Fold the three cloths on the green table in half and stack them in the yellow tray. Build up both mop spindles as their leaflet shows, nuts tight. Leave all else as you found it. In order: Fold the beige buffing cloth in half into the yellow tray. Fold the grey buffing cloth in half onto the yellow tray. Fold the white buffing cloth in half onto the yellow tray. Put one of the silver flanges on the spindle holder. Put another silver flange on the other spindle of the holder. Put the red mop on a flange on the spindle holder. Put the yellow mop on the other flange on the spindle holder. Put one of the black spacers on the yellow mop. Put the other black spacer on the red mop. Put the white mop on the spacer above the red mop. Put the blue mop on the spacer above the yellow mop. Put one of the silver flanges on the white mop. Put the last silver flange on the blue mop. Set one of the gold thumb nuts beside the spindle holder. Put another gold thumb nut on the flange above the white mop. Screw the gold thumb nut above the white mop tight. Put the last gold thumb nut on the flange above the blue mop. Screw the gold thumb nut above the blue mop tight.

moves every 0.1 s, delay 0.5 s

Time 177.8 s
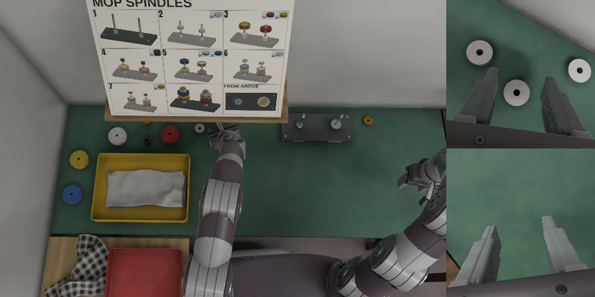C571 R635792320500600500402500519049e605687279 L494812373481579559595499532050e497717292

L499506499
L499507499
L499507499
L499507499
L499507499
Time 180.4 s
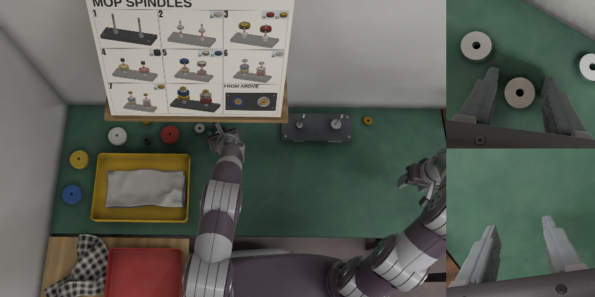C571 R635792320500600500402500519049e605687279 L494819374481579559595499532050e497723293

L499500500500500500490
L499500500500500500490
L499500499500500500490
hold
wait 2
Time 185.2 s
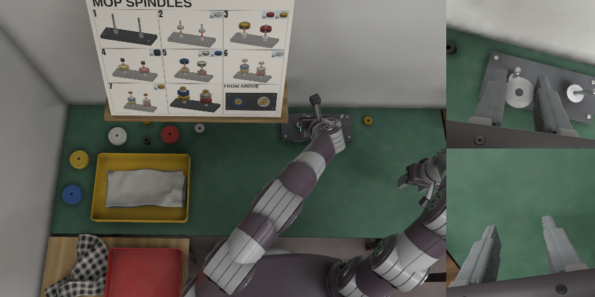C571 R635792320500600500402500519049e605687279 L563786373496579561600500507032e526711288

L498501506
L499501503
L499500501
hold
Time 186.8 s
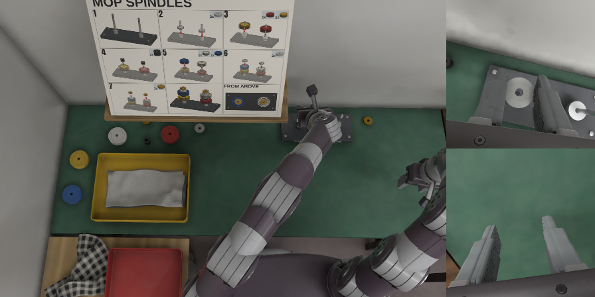C571 R635792320500600500402500519049e605687279 L562788380496579561600500507032e526715293

L499502499
L499502498
L499503498
L499503499
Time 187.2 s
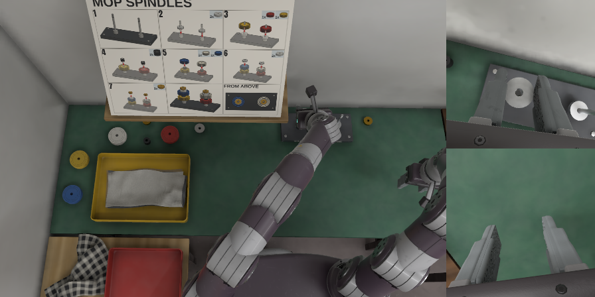C571 R635792320500600500402500519049e605687279 L562789380496579561600500507032e527716294

L499504499
L499505499
L499505499
L499505499
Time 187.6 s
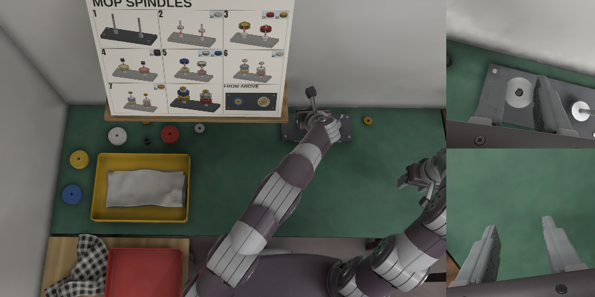C571 R635792320500600500402500519049e605687279 L562790380496579561600500507032e527716294

L499505499
L499505499
L499499499
hold
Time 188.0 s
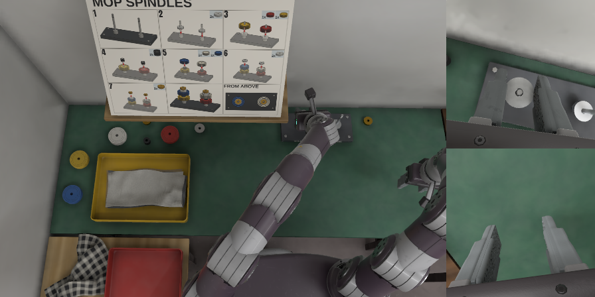C571 R635792320500600500402500519049e605687279 L562793380495579561600500507032e527717294

hold
hold
hold
hold
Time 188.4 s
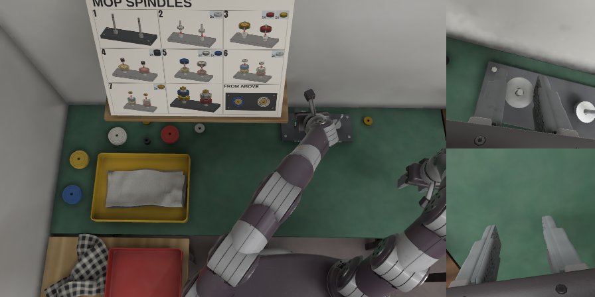C571 R635792320500600500402500519049e605687279 L562794380496578562600500507032e527718294

hold
L499500499
L499501498
L499502498
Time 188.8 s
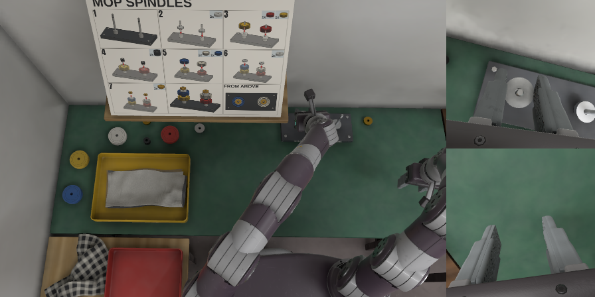C571 R635792320500600500402500519049e605687279 L562794380496579561600500507032e527718294

L499504499
L499505499
L499505499
L499504499
L499504499
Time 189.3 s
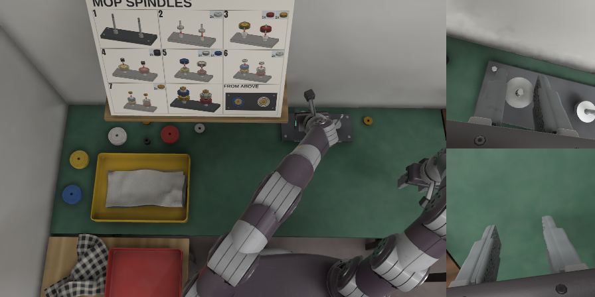C571 R635792320500600500402500519049e605687279 L562794380496579562600500507032e527718294

L499504499
L499504499
L499505498
L499505498
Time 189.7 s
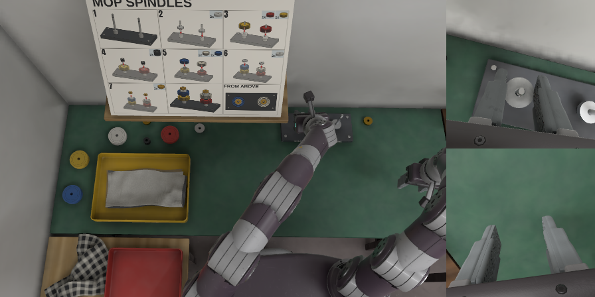C571 R635792320500600500402500519049e605687279 L562797380496579561600500507032e528719295

L499505499
L499505499
L499505499
L499505498
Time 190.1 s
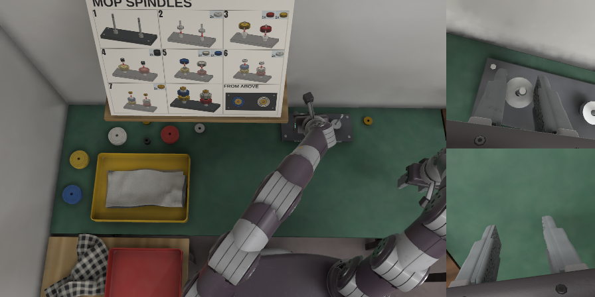C571 R635792320500600500402500519049e605687279 L562799380496579561600500507032e528721295

L499504498
L499504499
L499504499
L499504499
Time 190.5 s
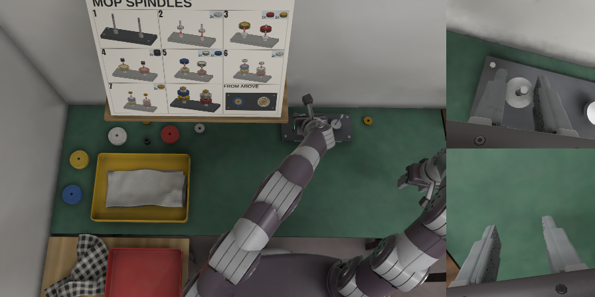C571 R635792320500600500402500519049e605687279 L562802380496579561600500507032e528722296

L499505498
L499505498
L499505499
L499505499
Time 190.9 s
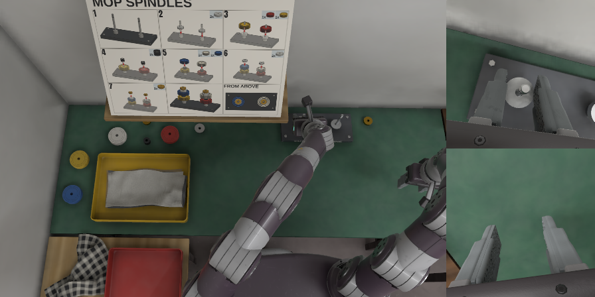C571 R635792320500600500402500519049e605687279 L562804380496579562600500507032e529724296

L499505499
L499504498
L499504498
L499503498
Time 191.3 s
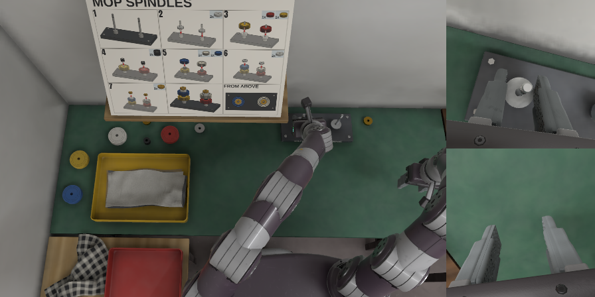C571 R635792320500600500402500519049e605687279 L562806380496579562600500507032e529725297

L499502499499500500500
L499502499
hold
L499501498
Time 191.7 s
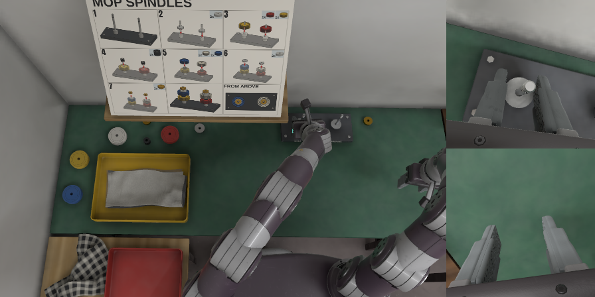C571 R635792320500600500402500519049e605687279 L562809380496579562600500507032e529727297

L499501498
L499502498
L499503498
L499499499500500500500
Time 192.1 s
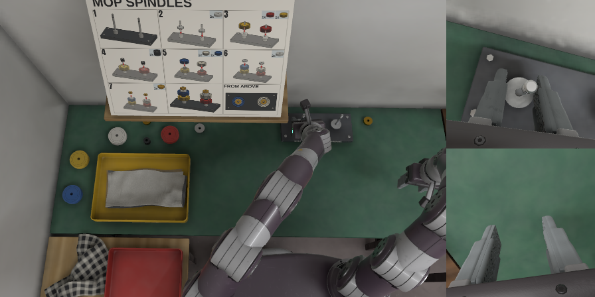C571 R635792320500600500402500519049e605687279 L562810380496579561600500507032e530727298

hold
hold
hold
hold
hold
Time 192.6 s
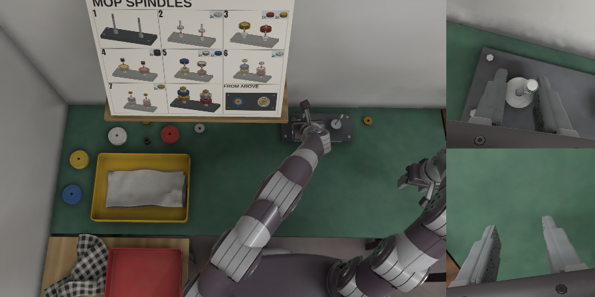C571 R635792320500600500402500519049e605687279 L562810380496579561600500507032e530728298

L499499498500500500518
hold
hold
hold
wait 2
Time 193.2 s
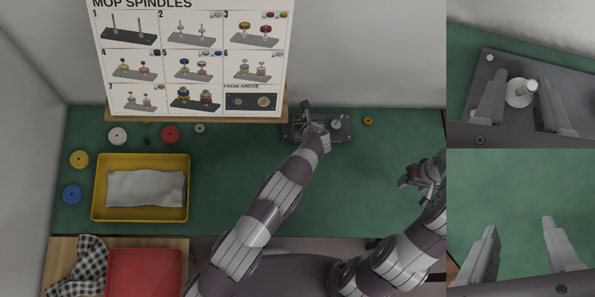C571 R635792320500600500402500519049e605687279 L562810380496579561600500507032e530728298

L500499497
L500498495
L499497490
L499496486
L498495482
L496494480
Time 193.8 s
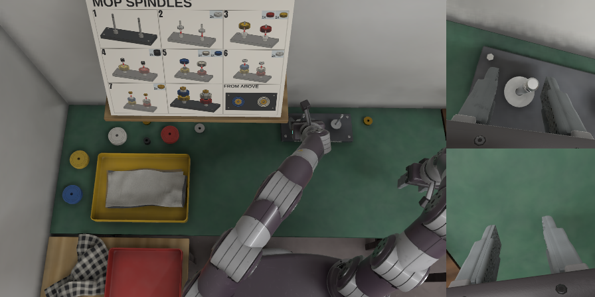C571 R635792320500600500402500519049e605687279 L562810380496579561600500507050e530727297

L490493478500499500500
L483493478499498500505
L474493479499497500500
L466493481500496500503
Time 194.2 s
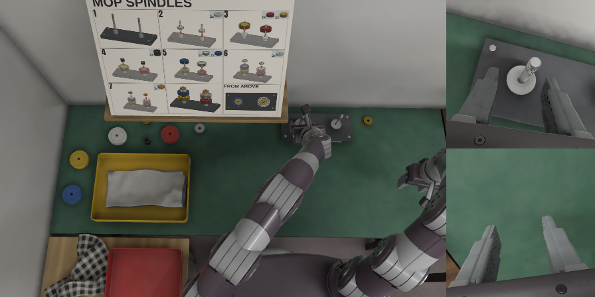C571 R635792320500600500402500519049e605687279 L562809375496579561600500507050e529724294

L459493483500496500500
L455493484500495500504
L452495486499494501500
L451496489499494501503
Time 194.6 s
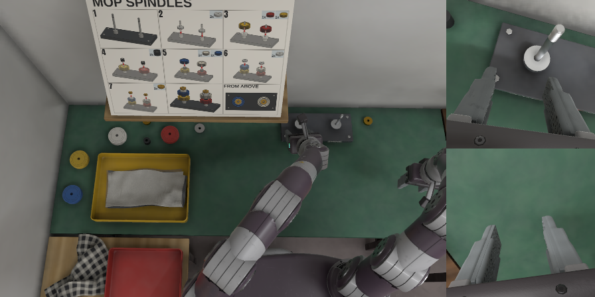C571 R635792320500600500402500519049e605687279 L556807366495579561600500509055e525717288

L451497493500494500500
L450498495500493500503
L449499496500492501500
L449500497500492501503
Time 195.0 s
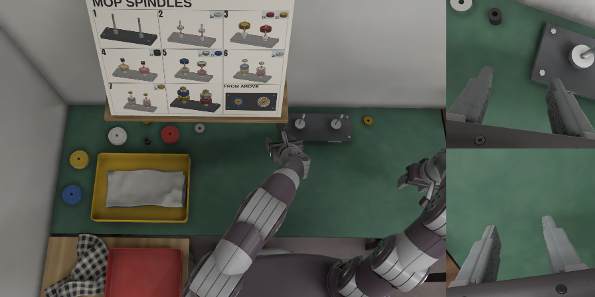C571 R635792320500600500402500519049e605687279 L538804360491579561599499515062e516711283

L450500497500492500500
L450499497500492500503
L450499497500492501500
L451500498500492501503
